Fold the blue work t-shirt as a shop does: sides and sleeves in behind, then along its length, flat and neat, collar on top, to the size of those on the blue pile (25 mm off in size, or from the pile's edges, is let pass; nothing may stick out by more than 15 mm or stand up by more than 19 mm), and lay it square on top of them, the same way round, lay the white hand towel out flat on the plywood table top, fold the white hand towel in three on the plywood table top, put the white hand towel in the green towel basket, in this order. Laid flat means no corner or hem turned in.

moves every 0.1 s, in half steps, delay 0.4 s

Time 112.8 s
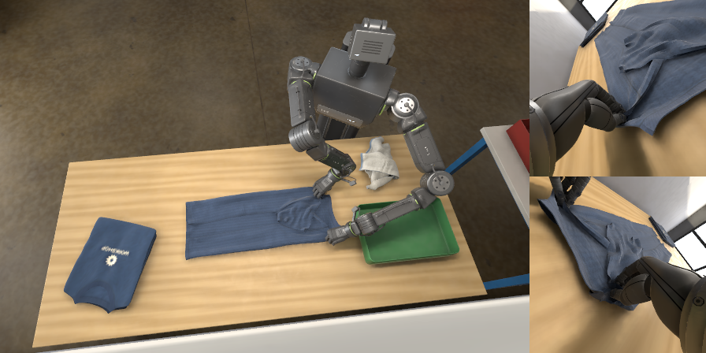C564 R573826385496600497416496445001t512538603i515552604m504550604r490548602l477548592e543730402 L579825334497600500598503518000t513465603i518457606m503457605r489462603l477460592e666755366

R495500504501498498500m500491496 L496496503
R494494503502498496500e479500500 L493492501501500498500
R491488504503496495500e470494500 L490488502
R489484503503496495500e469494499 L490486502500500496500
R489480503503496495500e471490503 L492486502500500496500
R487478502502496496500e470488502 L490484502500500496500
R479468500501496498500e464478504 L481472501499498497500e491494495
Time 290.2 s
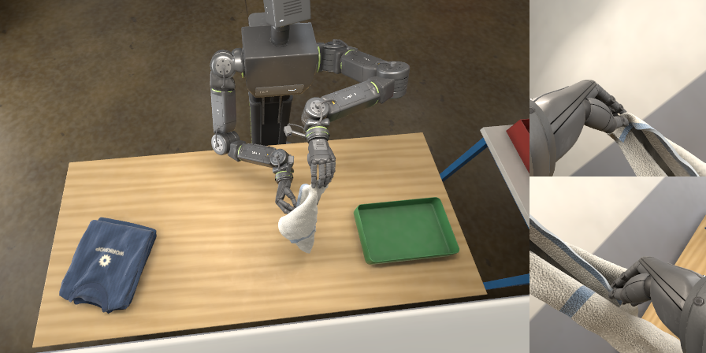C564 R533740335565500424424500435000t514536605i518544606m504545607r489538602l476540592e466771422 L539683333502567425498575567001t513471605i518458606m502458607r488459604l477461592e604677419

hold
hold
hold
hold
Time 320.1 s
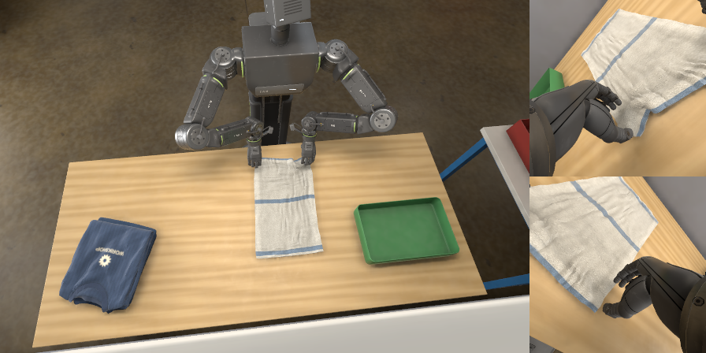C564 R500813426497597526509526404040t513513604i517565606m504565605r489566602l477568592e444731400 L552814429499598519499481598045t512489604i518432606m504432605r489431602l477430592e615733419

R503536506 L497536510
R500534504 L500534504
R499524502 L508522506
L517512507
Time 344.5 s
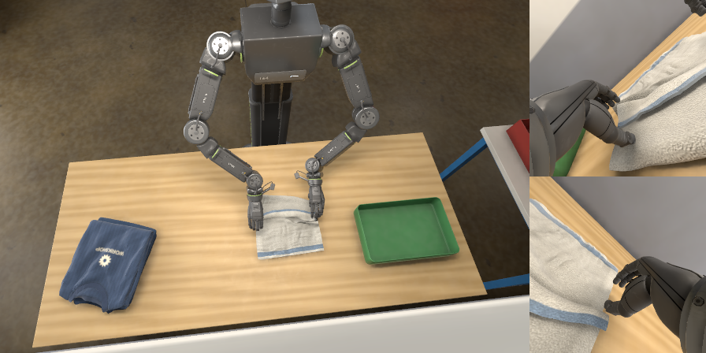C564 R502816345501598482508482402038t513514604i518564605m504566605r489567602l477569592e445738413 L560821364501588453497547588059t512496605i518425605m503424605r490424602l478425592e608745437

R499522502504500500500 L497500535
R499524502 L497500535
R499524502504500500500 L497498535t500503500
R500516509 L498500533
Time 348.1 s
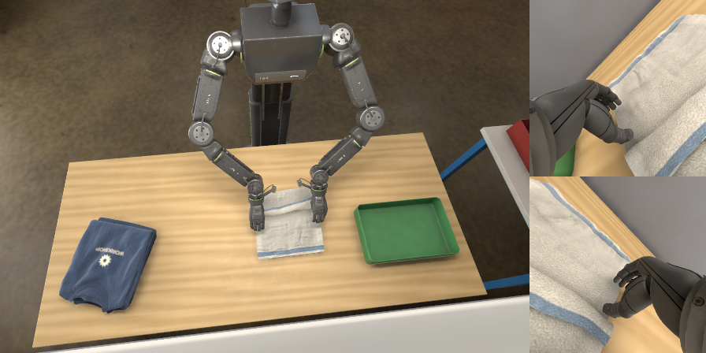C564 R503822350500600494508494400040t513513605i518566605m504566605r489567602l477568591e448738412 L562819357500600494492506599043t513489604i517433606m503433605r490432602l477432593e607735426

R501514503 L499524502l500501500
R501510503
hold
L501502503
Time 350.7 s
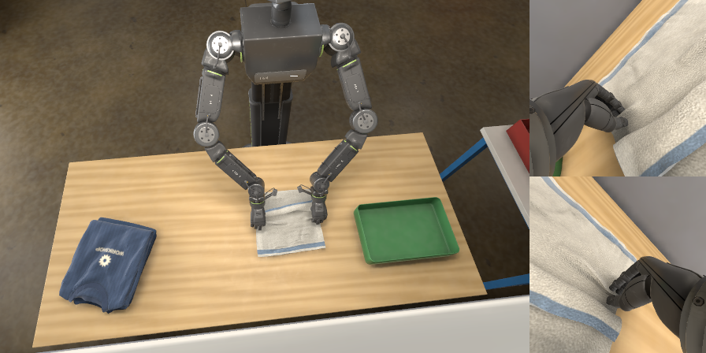C564 R504826350500600499508499400006t512526606i518544606m504546606r489541602l476544592e452739411 L562826356500600500492500600005t512470606i518453606m503454606r490456602l477456592e601737425

Rt504534485i498483492m501493495 Lt506457477i497522489m501512492
Rt506540477i498478489m501489494 Lt507454473i498524487m501514492
hold
hold
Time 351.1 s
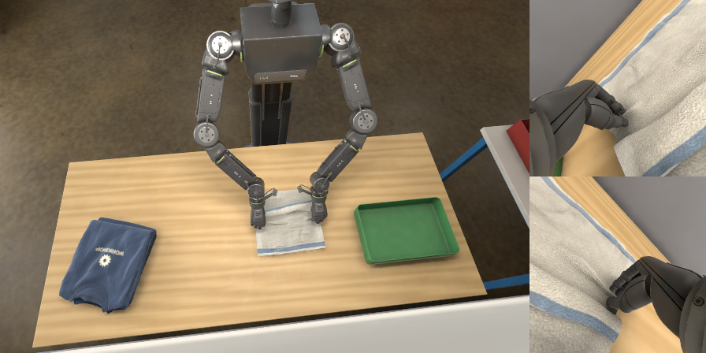C564 R504826350500600499508499400004t512527605i518543606m503543605r489538602l476540592e452739411 L562826356500600500492500600002t512470606i517456606m503456607r490461603l477460592e601737425

Rt506538478i497478488
Rm501487494
R499496502i497477488 L501496503
R499490502t506538477m501487493 L501490503e506490494
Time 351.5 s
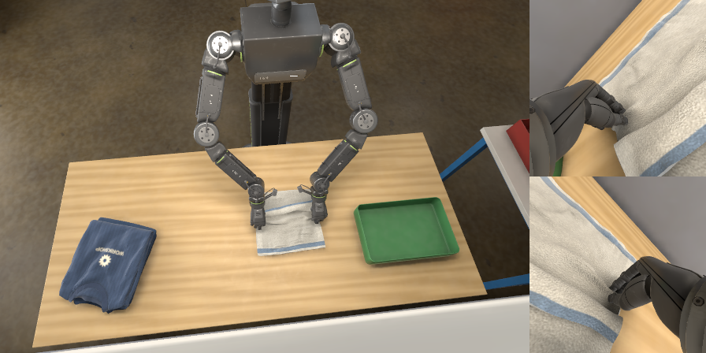C564 R504826350500600499508499400000t512530604i518543606m503543605r489538602l476540592e452739411 L562826356500600500492500600001t513468606i518455606m505455607r490461603l477460592e601737425

R499484502 L504486502
R499480502t506539477m500486493 L504482502
R499478502i497477487 L501480503
R498476504 L500476504
R498468504496500500500 L501468503496500500500
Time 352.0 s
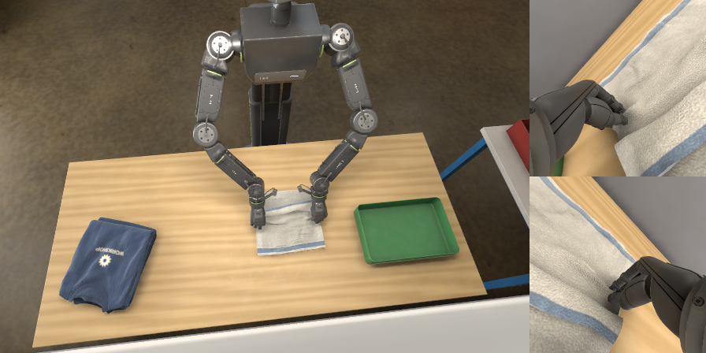C564 R503825350500600499508499400000t513530604i518542606m503543606r489538602l476540592e451738411 L562825356500600500492500600000t513468606i519455606m505454607r490462603l477460592e602736424

R498458504494500499500i497476487m500486492e479482493 L501458503491500500500
R499450502489500499500e475480496 L501450503489500499500
R499448502489500499500e475480496 L501448503489500499500
R498448504488500498500e476484499 L500446504489500499500
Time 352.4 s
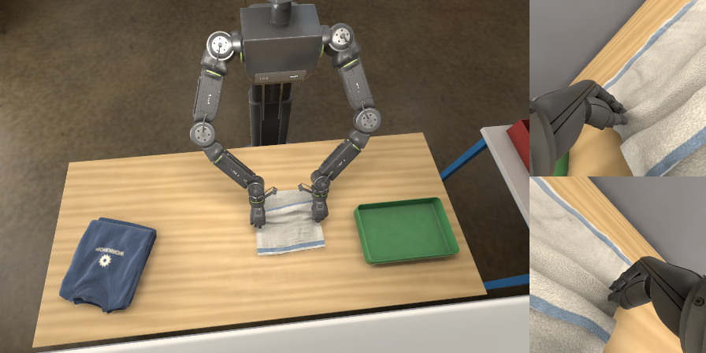C564 R503821350500600499508499400000t513531604i518543606m504543607r489538602l476540592e448737411 L562821356500600499492501600000t513468606i519455606m505454607r490462603l477460592e605734424

R500448504488500498500 L500448504488500501500
R498446504488500498500 L500448504488500501500
R498450504489500499500 L501450503489500499500
R501464503 L501464503491500500500
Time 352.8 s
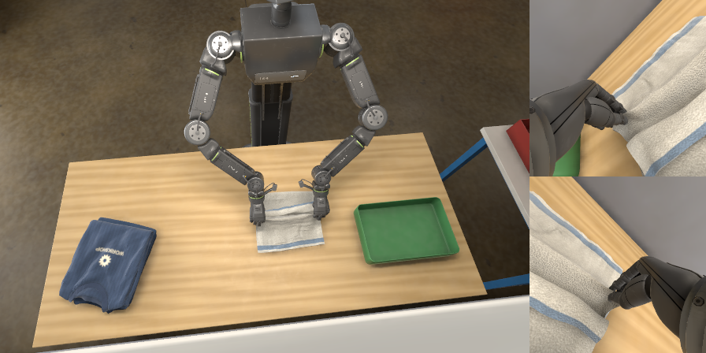C564 R503813350500600493508493401000t513531604i518543606m503543607r489538602l476540592e444734410 L562813356501600493492507599000t513468606i519455606m505454607r490462603l477460592e610731425

R499480502496500500500 L501480503
hold
R499498502
hold
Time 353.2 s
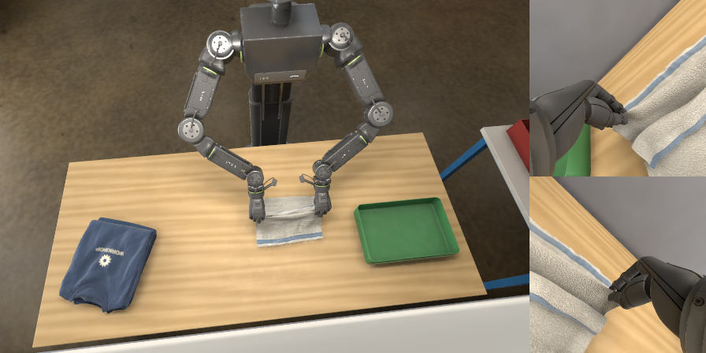C564 R503804350501599486508486401000t513531604i518543606m503543607r489538602l476540592e439731411 L563804356501599486492514599000t513468606i519455606m505454607r490462603l477460592e614729426

hold
hold
hold
R503500504
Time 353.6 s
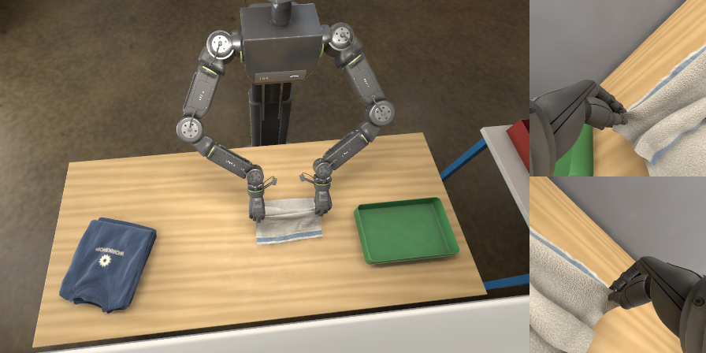C564 R503804350501599485508485401000t513531604i518543606m503543607r489538602l476540592e439731411 L563804356501599486492514599000t513468606i519455606m505454607r490462603l477460592e614729427

hold
hold
hold
hold
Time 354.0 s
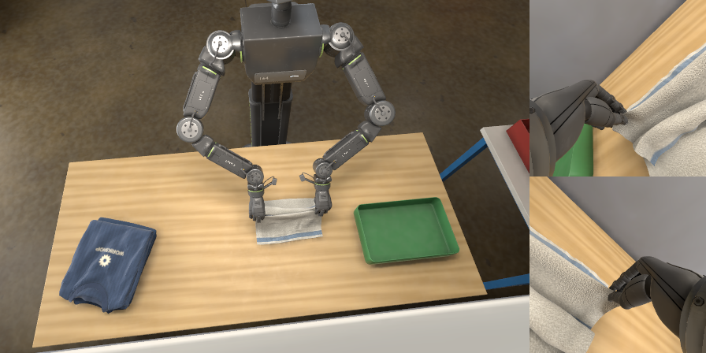C564 R503804350501599486508485401000t513531604i518543606m503543607r489538602l476540592e439731411 L563804356501599486492514599000t513468606i519455606m505454607r490462603l477460592e614729427

R498474504494500499500 L499474502494500499500
R498450504488500501500 L499450502488500498500e516480499
R498432504484502501500 L501432503483500498500
R498426504482502500500e477476497 L500426504483500498500
R500424504481500497500e477476497 L500426504483500498500
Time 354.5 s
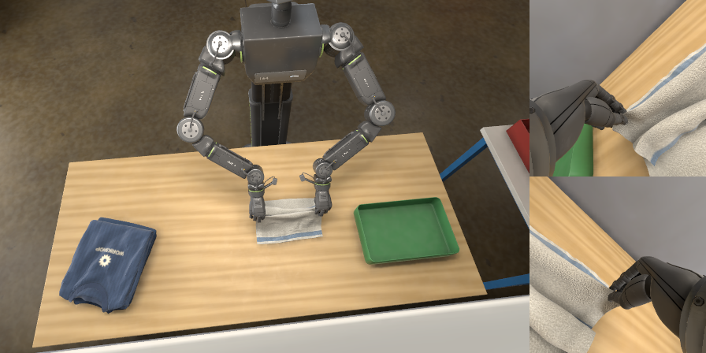C564 R503802350501599484508484402000t513531604i518543606m503543607r489538602l476540592e439731411 L563802356501599484492516598000t513468606i519455606m505454607r490462603l477460592e615729427

R501424503481500497500e479476498 L499424502482500500500
R501426503483500498500e480478499 L499426502482500500500
R499426502482500500500 L499426502482500500500
R499426502482500500500 L499426502483500498500
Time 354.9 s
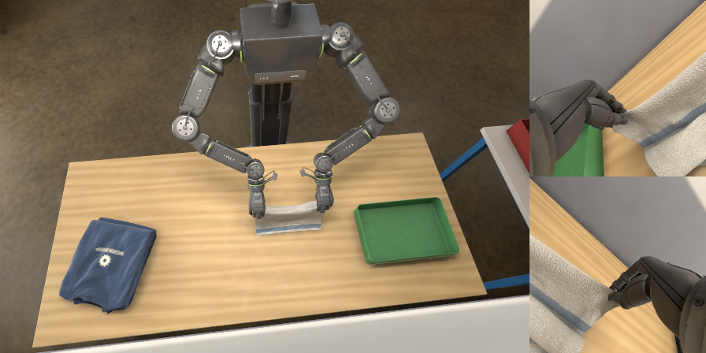C564 R503792350502597475507475403000t513531604i518543606m503543607r489538602l476540592e435728411 L563792356502597476492524597000t513468606i519455606m505454607r490462603l477460592e619725427

R500426500482500500500 L500426500483500498500
R501426498482500500500 L501426498483500498500e513476500
R501426498481500497500 L500426496480500499500e513476500
R500426496481500497500 L500424496480500499500e512476499
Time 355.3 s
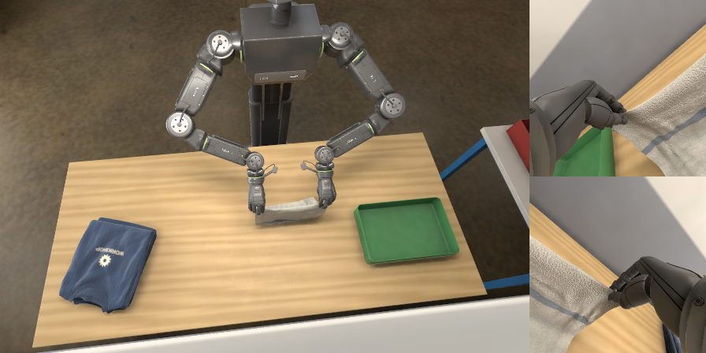C564 R503779350502594466507465406000t513531604i518543606m503543607r489538602l476540592e431724411 L563779355502594466492534594000t513467606i519455606m505454607r490462603l477460592e622721429

R500426496480500499500 L499426497480500499500e511478501
R500426496482500500500 L499426497482500500500
R501428498482500500500 L499428497483500498500
R499434497485500499500e494478494 L500436496485500499500
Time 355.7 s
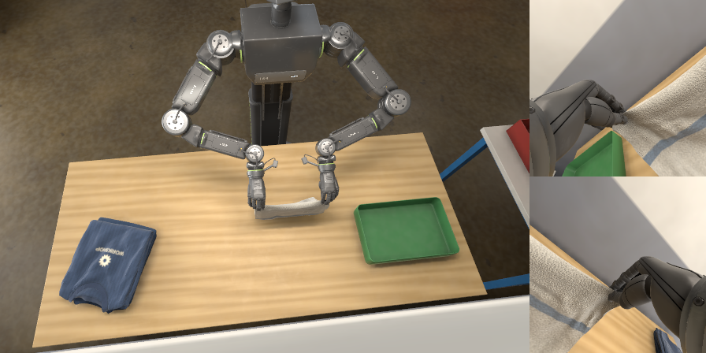C564 R503767349503590456507456411000t513531604i518543606m503543607r489538602l476540592e429721411 L563767354503590456493544590000t513467606i519455606m505454607r490462603l477460592e625718429

R500444496487500500500 L502444496488500498500
R500452496489500499500 L502452496489500499500
R500454496489500499500 L500454496489500499500
R500456496489500499500 L500456496489500499500
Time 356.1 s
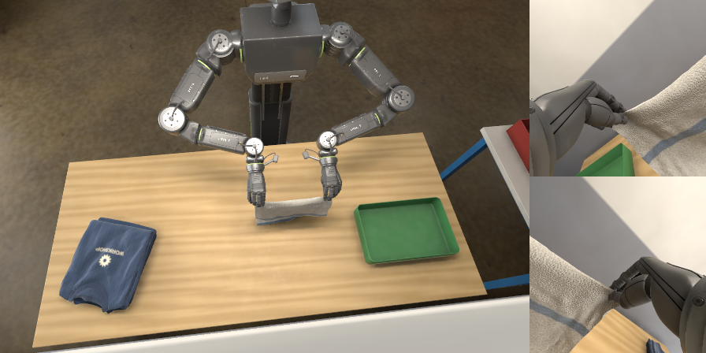C564 R503753347504584446506446416000t513532604i518543606m503543607r489538602l476540592e427718411 L563753353504585447493553584000t513467606i519455606m505454607r490462603l477460592e626714429

R502456496489500499500 L500456496489500499500e502484496
R501460498491500500500 L501460498491500500500e502482496
R500464500 L500464500
R499468502496500500500 L499466502496500500500
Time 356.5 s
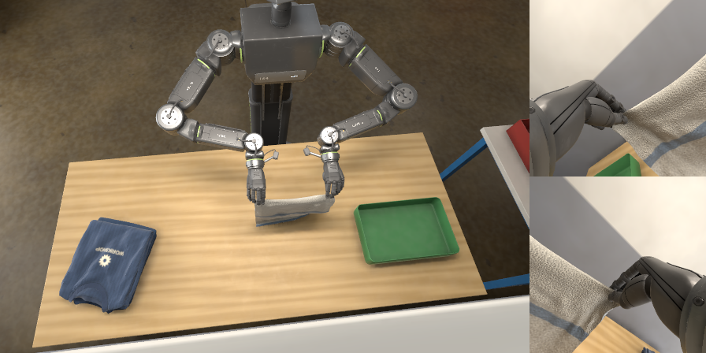C564 R504746346504581441506441419000t513532604i518543606m503543607r489538602l476540592e427715410 L563746352505581442493558581000t513467606i519455606m505454607r490462603l477460592e627712429

R499470502 L499470502496500500500
R500478504 L499478502
hold
hold
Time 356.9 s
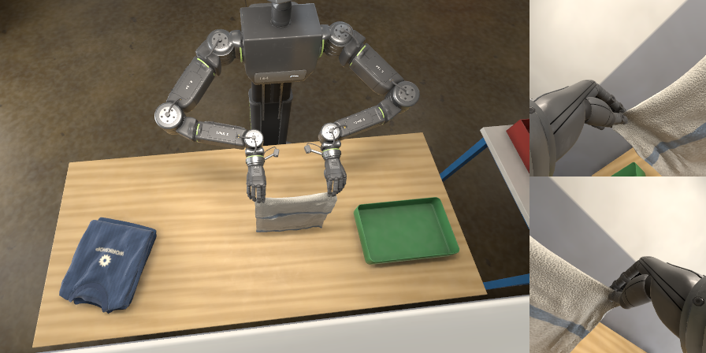C564 R504741345504579439506439421000t513532604i518543606m503543607r489538602l476540592e426713410 L563741351505579439493561579000t513467606i519455606m505454607r490462603l477460592e628710429

R499498502 L500498504
hold
hold
hold
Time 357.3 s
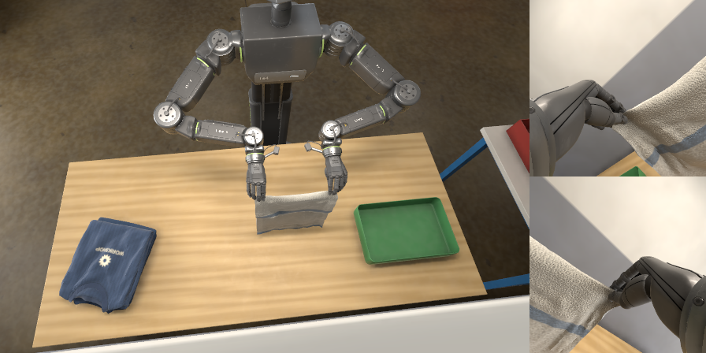C564 R504738346504579438506438422000t513532604i518544606m503543607r489538602l476540592e426712410 L563738351505579438494562578000t513467606i519455606m505454607r490462603l477460592e628709429

hold
hold
hold
hold
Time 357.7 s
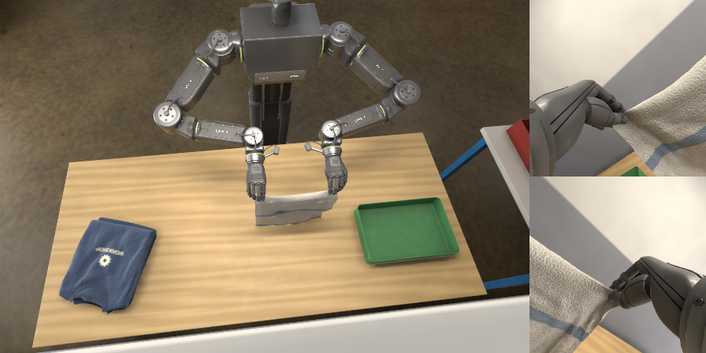C564 R504738346504579438506438422000t513532604i518544606m503543607r489538602l476540592e426712410 L563738351505579438494562578000t513467606i519455606m505454607r490462603l477460592e628709429

hold
hold
hold
hold
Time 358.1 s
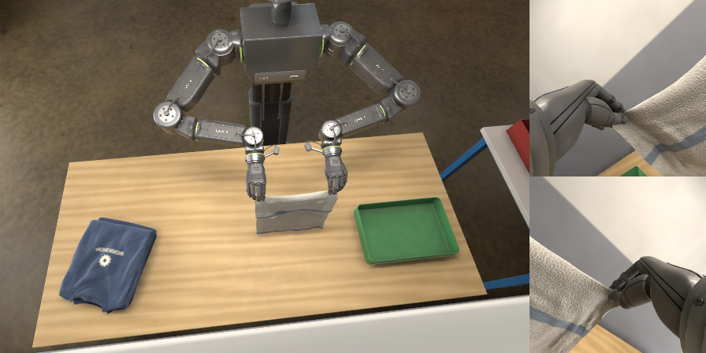C564 R504738346504579438506438422000t513532604i518544606m503543607r489538602l476540592e426712410 L563738351505579438494562578000t513467606i519455606m505454607r490462603l477460592e628709429

hold
hold
hold
hold
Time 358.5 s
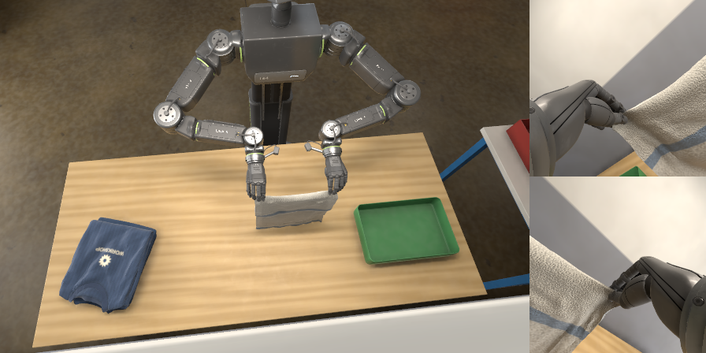C564 R504738346504579438506438422000t513532604i518544606m503543607r489538602l476540592e426712410 L563738351505579438494562578000t513467606i519455606m505454607r490462603l477460592e628709429

hold
hold
hold
hold
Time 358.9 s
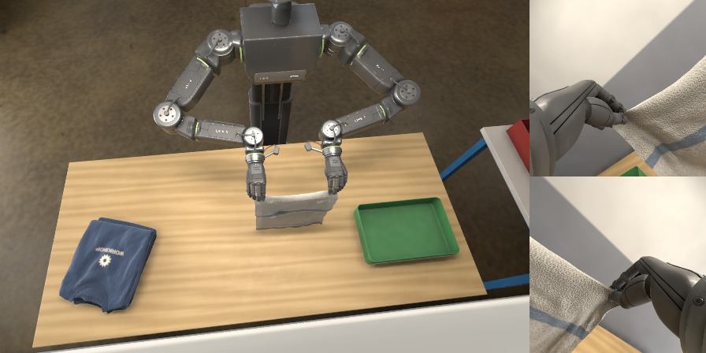C564 R504738346504579438506438422000t513532604i518544606m503543607r489538602l476540592e426712410 L563738351505579438494562578000t513467606i519455606m505454607r490462603l477460592e628709429

hold
hold
hold
hold
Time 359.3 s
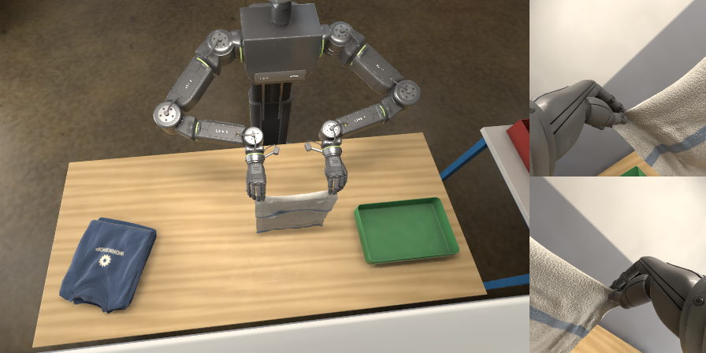C564 R504738346504579438506438422000t513532604i518544606m503543607r489538602l476540592e426712410 L563738351505579438494562578000t513467606i519455606m505454607r490462603l477460592e628709429

hold
hold
hold
hold
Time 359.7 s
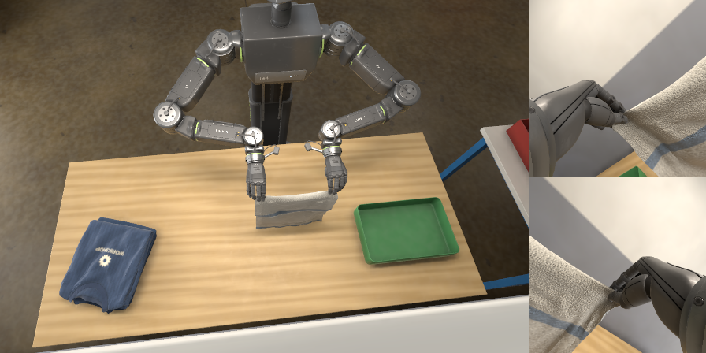C564 R504738346504579438506438422000t513532604i518544606m503543607r489538602l476540592e426712410 L563738351505579438494562578000t513467606i519455606m505454607r490462603l477460592e628709429

hold
hold
hold
hold
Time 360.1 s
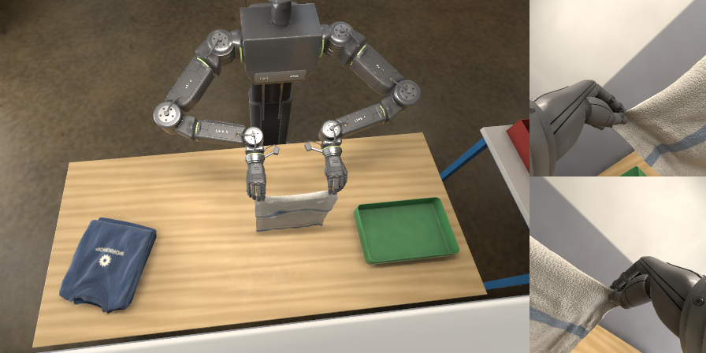C564 R504738346504579438506438422000t513532604i518544606m503543607r489538602l476540592e426712410 L563738351505579438494562578000t513467606i519455606m505454607r490462603l477460592e628709429

hold
hold
hold
hold
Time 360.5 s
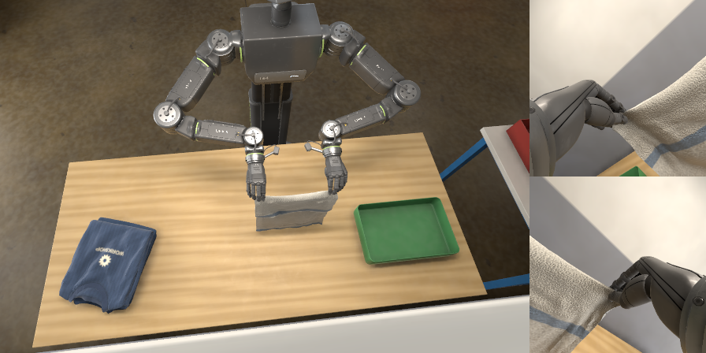C564 R504738346504579438506438422000t513532604i518544606m503543607r489538602l476540592e426712410 L563738351505579438494562578000t513467606i519455606m505454607r490462603l477460592e628709429

hold
hold
hold
hold
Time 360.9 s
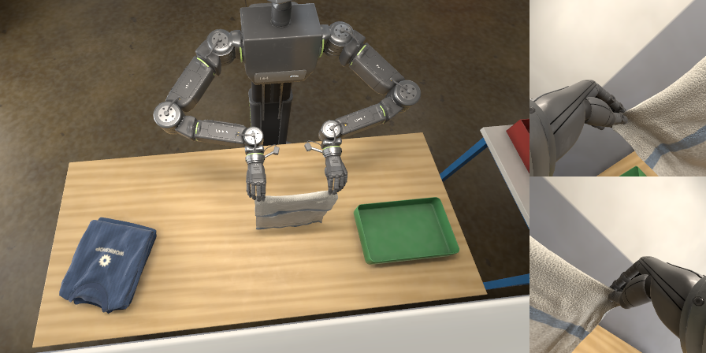C564 R504738346504579438506438422000t513532604i518544606m503543607r489538602l476540592e426712410 L563738351505579438494562578000t513467606i519455606m505454607r490462603l477460592e628709429

hold
hold
R501506503 L501506503
R500512504 L500512504502500501500
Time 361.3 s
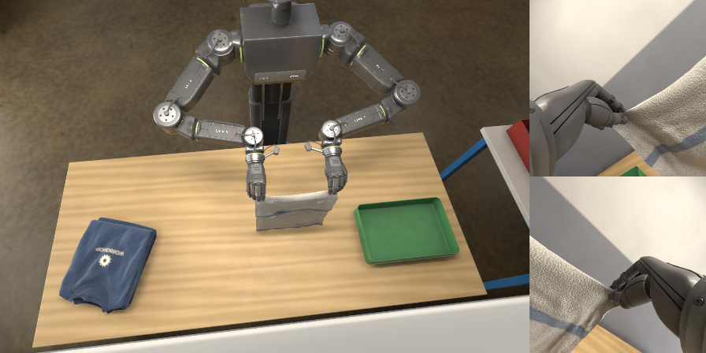C564 R504738346504579438506438422000t513532604i518544606m503543607r489538602l476540592e426712410 L563738351505579438494562578000t513467606i519455606m505454607r490462603l477460592e628709429

R500518504503500499500 L500518504503500499500
R499520506e503504499 L499520506504500500500
R498526508504500500500e503504499 L498526508
R498530512504500500500 L499532511504500500500
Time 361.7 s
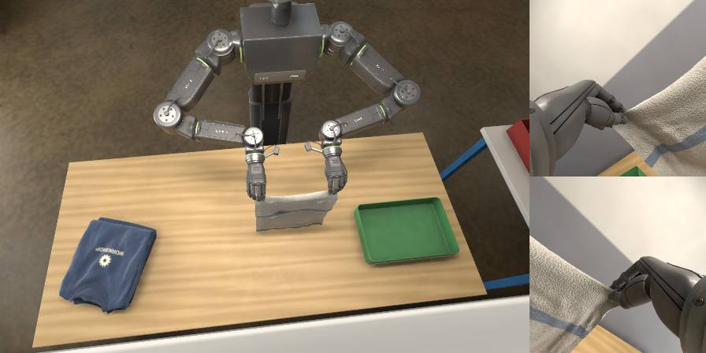C564 R504739346504579438506438422000t513532604i518544606m503543607r489538602l476540592e426713410 L563739351505579439493562579000t513467606i519455606m505454607r490462603l477460592e628709429

R499534515506500501500 L500536513504500500500
R498536517506500501500 L499536515506500501500
R499538520506500501500 L498538521506500501500e497508501
R499540524506500501500 L496538525506500501500e500512504
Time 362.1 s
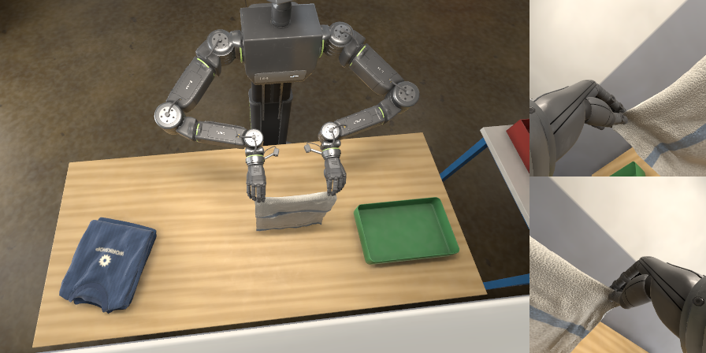C564 R504743347504580440506440420000t513532604i518544606m503543607r489538602l476540592e426714410 L563743352505580441493560580000t513467606i519455606m505454607r490462603l477460592e628711430

R497542528506500501500 L497540528506500501500e500512504
R497542530506500501500 L497540530506500501500
R497538532506500501500 L498540533506500501500
R496538537507500499500 L496538537507500499500
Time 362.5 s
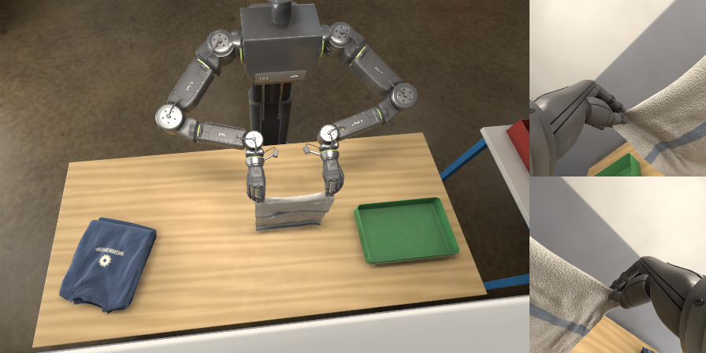C564 R503751350504582444506443418000t513532604i518544606m503543607r489538602l476540592e426717411 L563751356504583444493556582000t513467606i519455606m505454607r490462603l477460592e628713430

R496536538507500499500 L496536538507500499500
R496538538506500501500e495512509 L496536538507500499500
R496536538506500501500e498510508 L496536537506500501500
R496536538506500501500 L496538537508500502500
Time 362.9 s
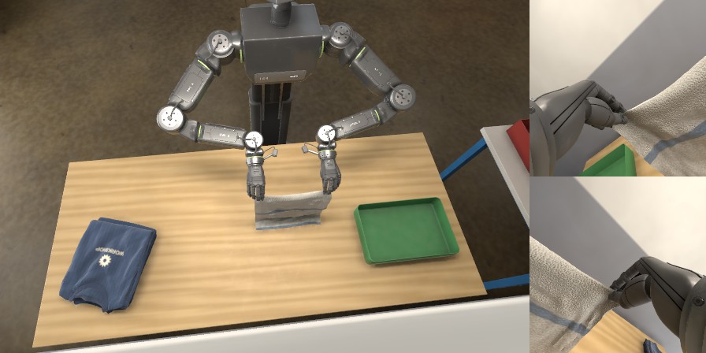C564 R503757354504584446506446416000t513532604i518544606m503543607r489538602l476540592e426720413 L562757360504584447493554584000t513467606i519455606m505454607r490462603l477460592e628716432

R496536538509500500500 L497538539509500500500
R496536537509500500500 L497536539509500500500
R497538539509500500500 L496536538507500499500
R497538539508500502500 L496536538509500500500
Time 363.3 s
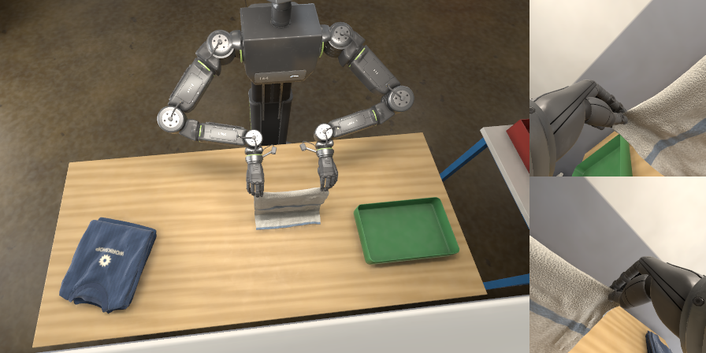C564 R502764362504586450507450414000t513532604i518544606m503543607r489538602l476540592e425722414 L562764367504587451493549587000t513467606i519455606m505454607r490462603l477460592e628719434

R496538538508500502500 L496538538509500500500e499514506
R496536537509500500500e496528520 L496538538509500500500e499512506
R496538537509500500500e496532525 L496538538508500502500e499512506
R496538538509500500500e497534528 L496536538508500502500
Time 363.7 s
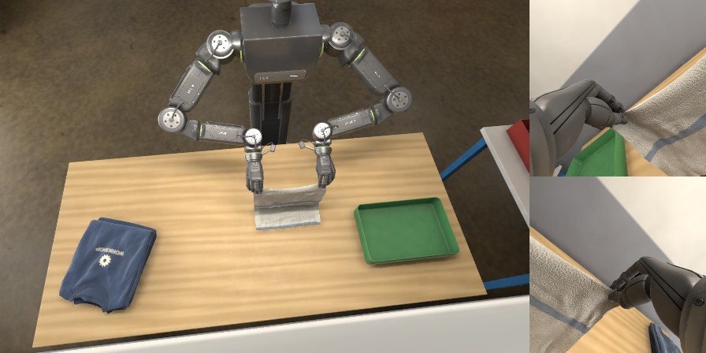C564 R502770367503589454507454412000t513532604i518543606m503543607r489538602l476540592e424725417 L561770373504589454493546589000t513467606i519455606m505454607r490462603l477460592e628722436

R496538538509500500500e496530525 L496538538509500500500
R496536537509500500500e497526523 L496536537509500500500
R497530532509500500500 L497530530509500500500
R498522526 L498524526
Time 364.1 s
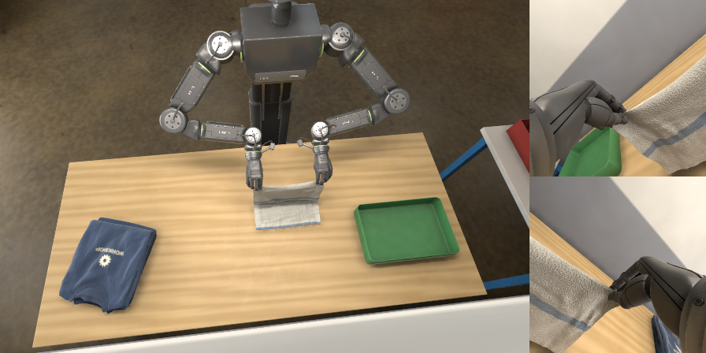C564 R501777374503591459507459409000t513532604i518543606m503543607r489538602l476540592e424730420 L560777380503591459493541591000t513467606i519455606m505454607r490462603l477460592e628724437

R498518521506500501500 L498520521506500501500
R500516518 L500516518506500501500
R500510513504500500500 L500510513
hold
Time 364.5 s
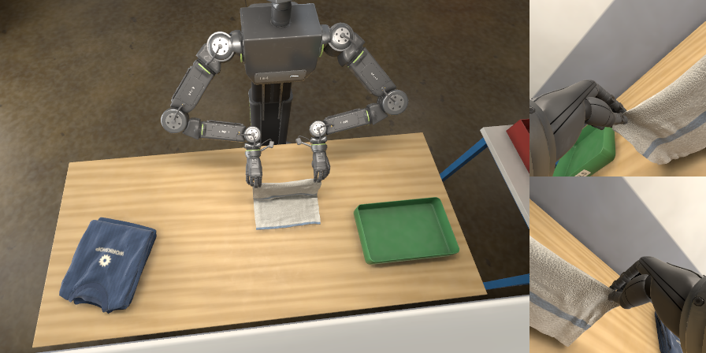C564 R500782379503593463507463407000t513532604i518543606m503543607r489538602l476540592e423734424 L560782384503593463492537593000t513467606i519455606m505454607r490462603l477460592e628727438

hold
hold
hold
hold
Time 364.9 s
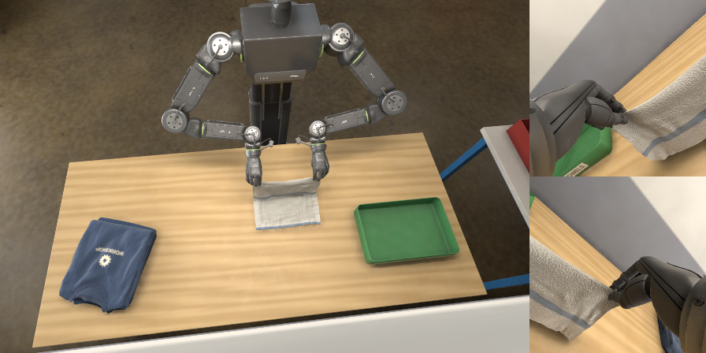C564 R500784381502594465507465406000t513532604i518543606m503543607r489538602l476540592e423734424 L560785387502594466492534594000t513467606i519455606m505454607r490462603l477460592e628728439

hold
hold
hold
hold
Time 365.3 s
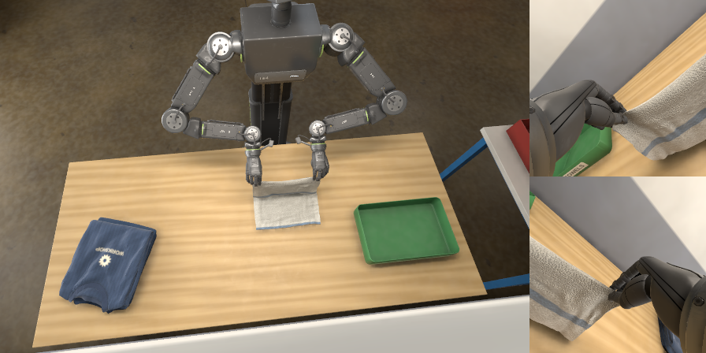C564 R500785381503594466507465406000t513532604i518543606m503543607r489538602l476540592e423734424 L560785387502594466492534594000t513467606i519455606m505454607r490462603l477460592e628728439

hold
hold
hold
hold
